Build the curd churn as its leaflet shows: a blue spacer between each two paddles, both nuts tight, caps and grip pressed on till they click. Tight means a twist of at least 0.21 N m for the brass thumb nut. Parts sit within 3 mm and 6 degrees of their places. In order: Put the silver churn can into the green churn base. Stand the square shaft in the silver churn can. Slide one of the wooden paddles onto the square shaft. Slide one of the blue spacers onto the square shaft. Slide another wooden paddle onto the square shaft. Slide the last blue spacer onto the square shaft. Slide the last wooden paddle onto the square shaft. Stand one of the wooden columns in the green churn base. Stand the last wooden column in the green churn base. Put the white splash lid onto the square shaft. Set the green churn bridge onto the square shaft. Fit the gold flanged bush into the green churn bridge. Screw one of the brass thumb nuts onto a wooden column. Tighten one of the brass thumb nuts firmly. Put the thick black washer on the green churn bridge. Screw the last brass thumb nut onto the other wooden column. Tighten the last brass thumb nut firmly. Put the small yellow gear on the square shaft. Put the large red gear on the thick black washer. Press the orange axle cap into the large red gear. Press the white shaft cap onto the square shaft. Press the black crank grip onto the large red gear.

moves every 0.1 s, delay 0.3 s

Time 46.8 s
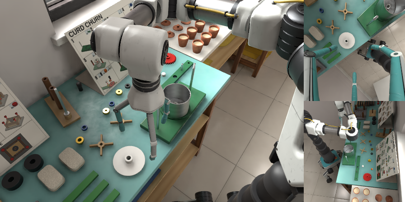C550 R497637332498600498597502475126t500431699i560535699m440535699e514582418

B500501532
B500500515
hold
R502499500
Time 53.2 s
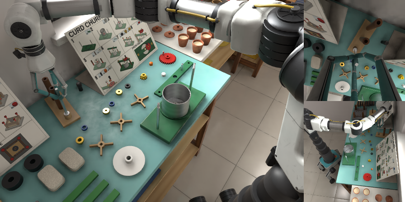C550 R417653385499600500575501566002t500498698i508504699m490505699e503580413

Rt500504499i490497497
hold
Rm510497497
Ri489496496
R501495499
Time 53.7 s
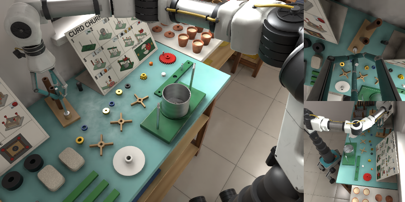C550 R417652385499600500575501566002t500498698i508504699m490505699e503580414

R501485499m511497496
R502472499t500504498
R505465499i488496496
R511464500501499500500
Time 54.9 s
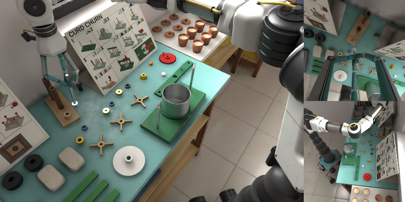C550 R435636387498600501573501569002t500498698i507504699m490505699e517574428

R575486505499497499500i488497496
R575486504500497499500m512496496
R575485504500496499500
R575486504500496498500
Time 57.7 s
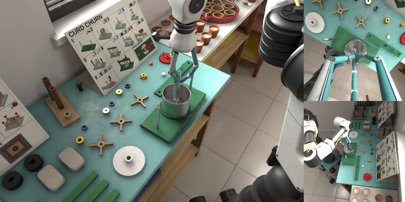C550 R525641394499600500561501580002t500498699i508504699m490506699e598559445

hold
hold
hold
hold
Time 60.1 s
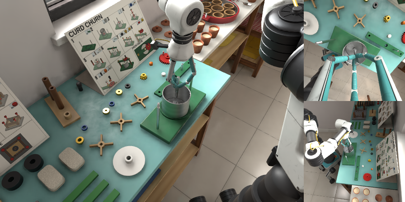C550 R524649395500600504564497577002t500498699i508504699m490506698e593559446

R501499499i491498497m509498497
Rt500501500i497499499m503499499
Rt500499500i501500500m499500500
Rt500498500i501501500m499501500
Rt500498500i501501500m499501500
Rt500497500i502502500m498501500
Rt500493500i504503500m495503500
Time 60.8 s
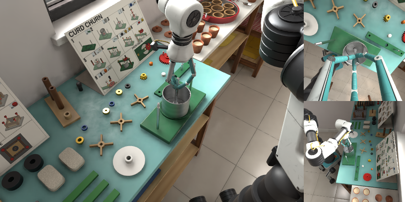C550 R524649395500600504565497576006t500496699i510505699m489506699e592559446

Rt500486500i508505500m491505500
Ri506503500m494504500
Ri503501500m498501500
R500497499m502499500
R500486499
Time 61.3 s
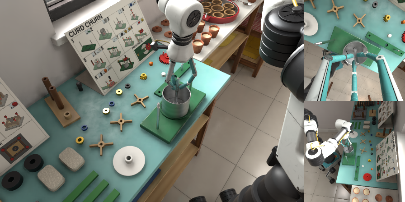C550 R524649395500600504565497576024t500484699i516509699m482510699e593559446

R500473499e508501498
R500463498e508502498
R498460499500499500500t500498501i501501500m500500501e506503499
R490466502500495500500
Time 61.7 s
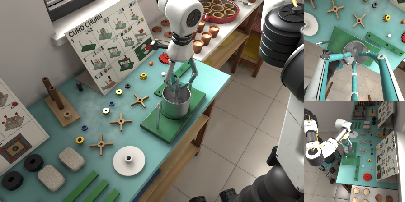C550 R524647395500600504565497576026t500481699i517509699m482510699e593559446

R480476505500491499500t500497500i502501500m498501500
R470493508499487499500i501501500
R462510511499485499500t500498500i501501500
R458527512499484500500t500498500i502501500m499501500
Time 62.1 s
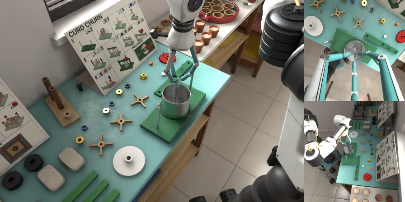C550 R523636395499600504563497578029t500479700i518510700m482510700e593560446

R456540513499483500500t500497500i503501500m498501500
R456549513499483500500t500498500i502501500
R458554513499484500500t500498500i502501500m498501500
R461557512499485501500i501501500e464512500
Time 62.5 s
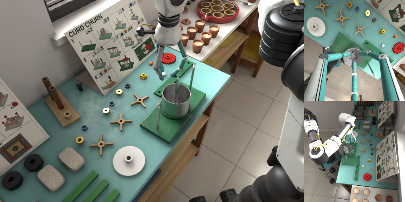C550 R511639399500600502549498587034t500476700i520511700m480511699e582561447

R465560511500486501500
R469561509500487501500
R474560508500488501500
R482553506
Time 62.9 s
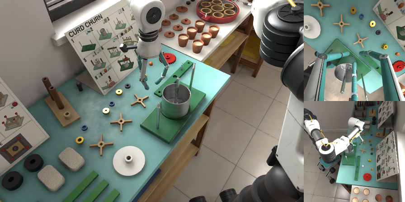C550 R497657403501600501533499594039t500474700i522513700m478513699e569564448

R490542503
R496527501500498501500
hold
hold
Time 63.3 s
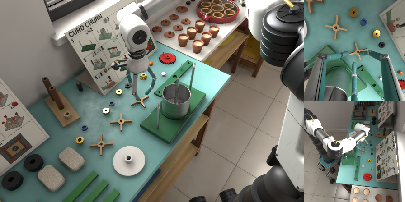C550 R489675405501600500522499598039t500474700i522513700m478513699e559568446

R501500499500500501500
hold
hold
R502504500
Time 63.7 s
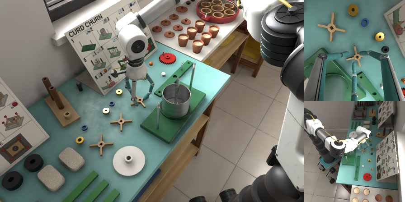C550 R488681406500600500521500598039t500474700i522513700m478513699e557568446

R503510501
R503513501
R502513500
hold
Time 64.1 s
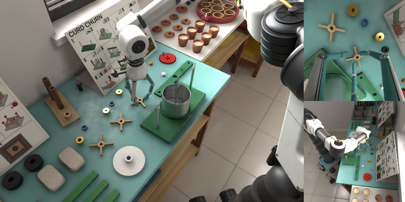C550 R488681406500600500521500598039t500474700i522513700m478513699e557568446

hold
hold
Rt500503500i497499500m502499500
R501499499t500505500i495497500m504498500
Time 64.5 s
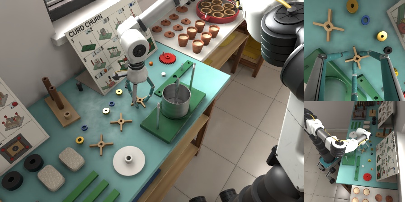C550 R489685406500600500521500598039t500474700i522513700m478513699e556569446

Rt500505500m504498500
Rt500505500i495497500m504498500
Rt500505500i495497500m504498500
Rt500505500i499500500m500501500
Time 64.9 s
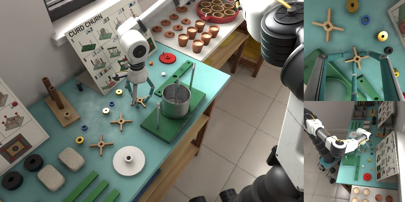C550 R489686406500600500521500598031t500478700i519511700m481511699e556569446

Rt500505500m500501500
Rt500505500
Rt500505500
Rt500505500
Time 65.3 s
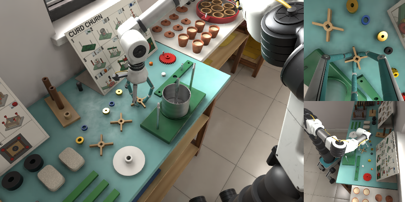C550 R489686406500600500521500598025t500485700i517510700m481511700e556569446

Rt500505500
Rt500505500
Rt500505500
Rt500503498i494497498m506497498
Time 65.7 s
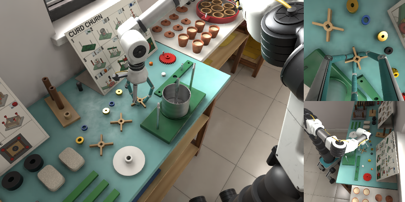C550 R489686406500600500521500598022t500491700i518510700m481511700e556569446

Rt500505497i490494497m510494497
hold
Ri491496498
Rm508497498
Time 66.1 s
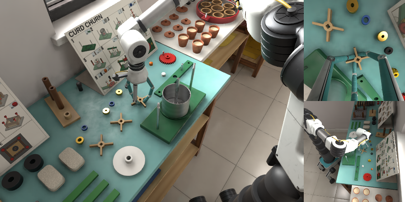C550 R489686406500600500521500598016t500496699i517509699m482510699e556569446

hold
Ri491497497
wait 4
R502499499
hold
hold
R502485499
R503470499
R505451498500501501500
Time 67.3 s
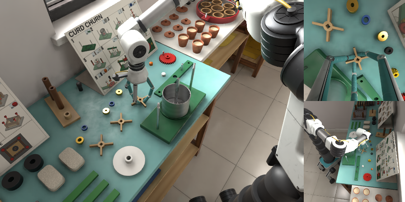C550 R489686406500600500521500598015t500497698i516508699m482509699e556569446

R509439496500502500500e529492505
R514432494500504500500
R519430492500506500500
R525431490500508499500
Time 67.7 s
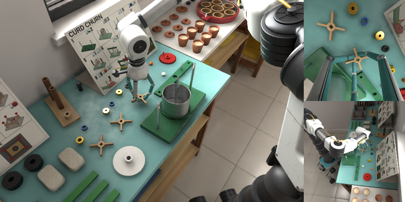C550 R489676406499600500521500598015t500497698i516508699m482509699e562566447

R529432488500509499500t500503499i491498497m509496497
R534436486500511499500
R539440484500512499500
R546450481500514499500e539496499
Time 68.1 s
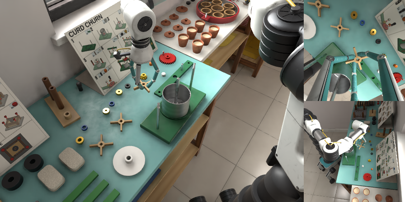C550 R494657404499600500527500596015t500497698i516508699m482509699e570564448

R552461479500516499500
R556478477500518500500
R558492476500519499500
R553501478500517499500
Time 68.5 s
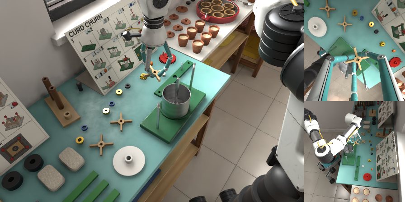C550 R507637399499600500541500591015t500497698i516508699m482509699e584562447

R543504481499513499500e537497492
R528504487499508499500
Rt500502499i491496497m510498497
hold
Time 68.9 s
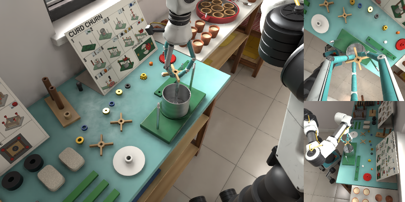C550 R523634393499600501556500583015t500497698i516508699m482509699e594560446

hold
Rm509497497
hold
hold
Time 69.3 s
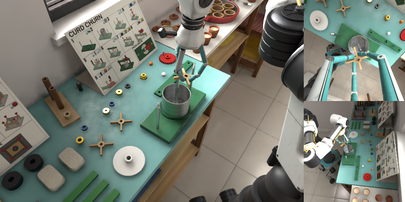C550 R530635390500600500562500579015t500496698i516508699m483509699e600560444

hold
hold
R499499499
Rt500502500i490498497
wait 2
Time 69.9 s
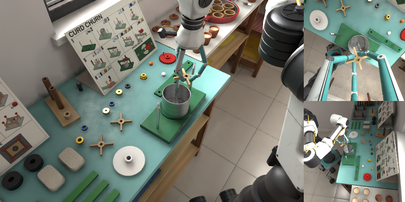C550 R530635390500600500562500579015t500496698i516508699m483509699e599560444

hold
R499499499
R497500500501501500500m508496498
R495500501
R494500502502502500500i491497497
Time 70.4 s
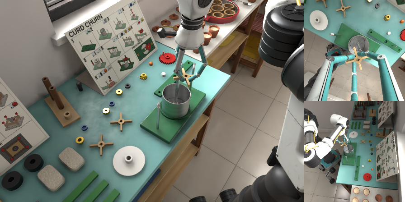C550 R529635390500600500562500579015t500496699i516508699m483509699e599560445

R494500502m509497497
R494500502501502501500
R494500502
R494500502501501501500m509498498
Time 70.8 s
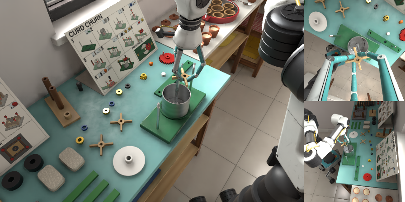C550 R528635391500600501563499578015t500496699i516508699m482509699e597560445

R494500502502501500500
R494500502502502500500
R494500502
R495501501
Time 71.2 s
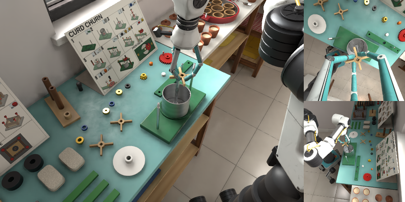C550 R526636392499600502564499577015t500496699i516508699m482509699e596560445

R496503500m509497497
R498505500
R499506499
R500506499
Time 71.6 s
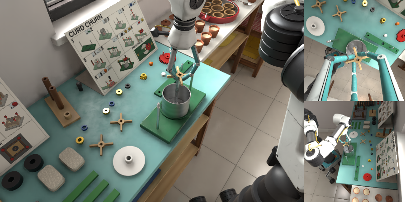C550 R524636393499600503565498576015t500496699i516508699m482509699e594559446

R500506499
R500506499
R500505499
Rt500503499
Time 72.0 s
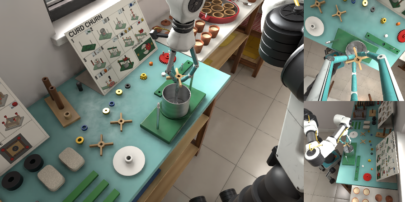C550 R524639393499600503565498576015t500496699i516508699m482509699e593559446

hold
hold
hold
R501511499501499500500
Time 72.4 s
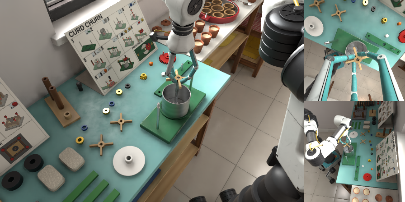C550 R524640393499600503565498576015t500496699i516508699m482509699e593559446

R502523499501497500500e501502501
R502535499500495500500
R501541499500494501500
R501544500
R501545500
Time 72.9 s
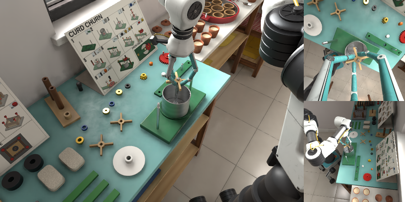C550 R524644393499600504564497577015t500496699i516508699m482509699e592559446

R501540500500501500500
R501532499500502500500e490504502
R501520499
hold
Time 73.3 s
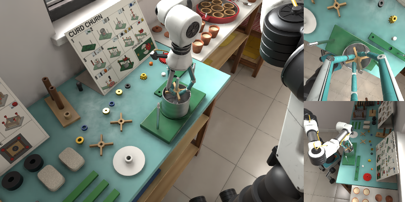C550 R524660394499600504561498580015t500496699i516508699m482509699e588560447

hold
hold
hold
Rt500502499i493497498m507498498
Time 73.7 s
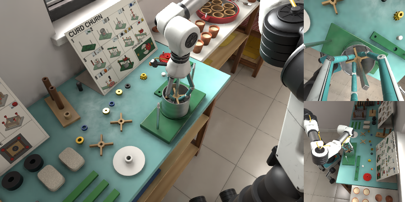C550 R524665394499600504562498579015t500496699i516508699m482509699e586561447

Rt500501500i498499500m502499500
Rt500499500i501500500m499500500
Rt500499500i501501500m499501500
Rt500498500i501501500m499501500
Rt500497500i502501500m498501500
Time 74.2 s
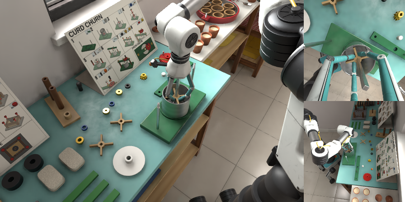C550 R524665394499600504562498579016t500496699i517508699m482509699e586561447

Rt500492500i504503500m495503500
Rt500486500i505504500m495504500
Rt500488501i502503500m498502500
Ri499501500m501500500
